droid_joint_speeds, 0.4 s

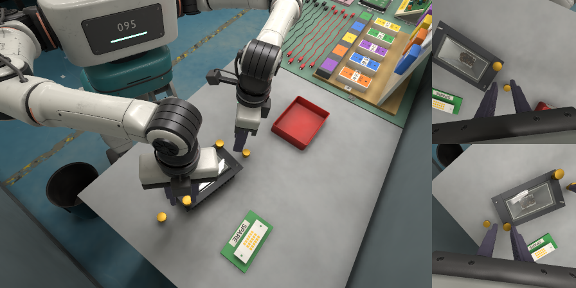R joints 106 7 -96 50 -75 97 -114, 578 -69 93, 0 0 -100, 39 92 0, 32. L joints 110 27 -99 83 -73 92 -75, 509 134 79, 0 0 -100, -77 64 0, 32. Torso joints 201. Base. Camera 763 -142 613, -43 34 -84, 53 85 7

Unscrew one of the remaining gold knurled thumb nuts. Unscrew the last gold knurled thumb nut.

[0.00, -0.08, -0.01, -0.10, 0.01, 0.01, 0.16, 0.75, -0.03, -0.14, 0.18, 0.06, 0.00, 0.11, -1.80, 0.75, 0.000, 0.000, 0.000, 0.000]
